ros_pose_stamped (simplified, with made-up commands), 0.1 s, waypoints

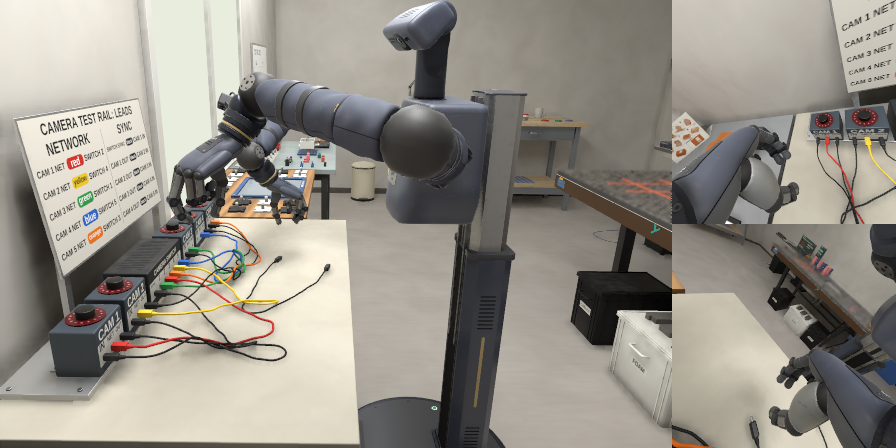R 395 -180 120, 2 -8 -100, -93 -37 1, 33, tips 15 22 124, 23 71 126, 6 71 125, -10 40 66, -21 39 60. L 495 362 301, 5 -6 -100, -82 -58 0, 33, tips 15 -22 124, 23 -71 125, 6 -71 125, -10 -40 66, -22 -39 59. Base. Camera 280 1162 544, -2 -95 -31, -100 1 1
right_pose: {position: {x: 0.3953, y: -0.1801, z: 0.1204}, orientation: {x: 0.828, y: -0.559, z: 0.029, w: 0.027}}
right_gripper: {position: 0.0335}
right_thumb: {thumb_x: 0.0149, thumb_y: 0.0224, thumb_z: 0.1245}
right_index: {index_x: 0.0235, index_y: 0.0710, index_z: 0.1257}
right_middle: {middle_x: 0.0063, middle_y: 0.0708, middle_z: 0.1251}
right_ring: {ring_x: -0.0097, ring_y: 0.0399, ring_z: 0.0657}
right_little: {little_x: -0.0210, little_y: 0.0395, little_z: 0.0597}
left_pose: {position: {x: 0.4951, y: 0.3615, z: 0.3015}, orientation: {x: 0.887, y: -0.459, z: 0.035, w: 0.015}}
left_gripper: {position: 0.0335}
left_thumb: {thumb_x: 0.0149, thumb_y: -0.0224, thumb_z: 0.1242}
left_index: {index_x: 0.0233, index_y: -0.0708, index_z: 0.1250}
left_middle: {middle_x: 0.0061, middle_y: -0.0710, middle_z: 0.1254}
left_ring: {ring_x: -0.0098, ring_y: -0.0400, ring_z: 0.0660}
left_little: {little_x: -0.0215, little_y: -0.0395, little_z: 0.0593}
base: {forward: 0.0000, left: 0.0000, turn_left: 0.000}

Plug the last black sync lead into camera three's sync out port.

right_pose: {position: {x: 0.3409, y: -0.1436, z: 0.1109}, orientation: {x: 0.735, y: -0.677, z: 0.025, w: 0.025}}
right_gripper: {position: 0.0332}
right_thumb: {thumb_x: 0.0136, thumb_y: 0.0224, thumb_z: 0.1243}
right_index: {index_x: 0.0244, index_y: 0.0713, index_z: 0.1253}
right_middle: {middle_x: 0.0071, middle_y: 0.0715, middle_z: 0.1250}
right_ring: {ring_x: -0.0097, ring_y: 0.0398, ring_z: 0.0656}
right_little: {little_x: -0.0215, little_y: 0.0397, little_z: 0.0584}
left_pose: {position: {x: 0.4953, y: 0.3616, z: 0.3002}, orientation: {x: 0.887, y: -0.459, z: 0.034, w: 0.015}}
left_gripper: {position: 0.0327}
left_thumb: {thumb_x: 0.0151, thumb_y: -0.0225, thumb_z: 0.1248}
left_index: {index_x: 0.0235, index_y: -0.0702, index_z: 0.1252}
left_middle: {middle_x: 0.0065, middle_y: -0.0709, middle_z: 0.1252}
left_ring: {ring_x: -0.0099, ring_y: -0.0401, ring_z: 0.0656}
left_little: {little_x: -0.0210, little_y: -0.0396, little_z: 0.0584}
